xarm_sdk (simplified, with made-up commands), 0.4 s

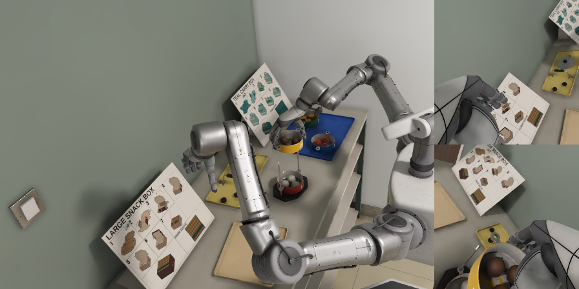R 540 -155 1055, 0 -1 -100, 87 50 -1, 104, tips 9 -9 133, 26 113 134, 6 115 134, -11 112 131. L 603 351 1251, 0 -1 -100, -87 50 0, 104, tips 9 10 133, 25 -112 135, 7 -113 135, -11 -113 131. Base. Camera 28 1085 1995, 47 -68 -56, -87 -48 -15
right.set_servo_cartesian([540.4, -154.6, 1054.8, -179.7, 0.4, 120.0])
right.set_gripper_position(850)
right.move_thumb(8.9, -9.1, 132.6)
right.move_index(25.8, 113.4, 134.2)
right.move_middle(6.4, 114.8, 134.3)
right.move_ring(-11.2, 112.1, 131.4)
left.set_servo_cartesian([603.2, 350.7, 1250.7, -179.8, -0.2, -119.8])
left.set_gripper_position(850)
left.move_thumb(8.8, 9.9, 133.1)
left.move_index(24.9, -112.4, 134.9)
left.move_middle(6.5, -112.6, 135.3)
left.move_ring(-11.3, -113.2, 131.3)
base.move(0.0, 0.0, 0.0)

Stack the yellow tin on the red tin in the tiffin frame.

right.set_servo_cartesian([541.5, -139.0, 1020.4, -179.8, 0.0, 119.5])
right.set_gripper_position(751)
right.move_thumb(4.9, 6.9, 134.6)
right.move_index(24.5, 101.6, 137.2)
right.move_middle(6.1, 107.9, 135.3)
right.move_ring(-10.4, 107.2, 132.3)
left.set_servo_cartesian([602.9, 350.4, 1250.9, -179.8, -0.2, -119.8])
base.move(0.0, -0.1, 0.0)
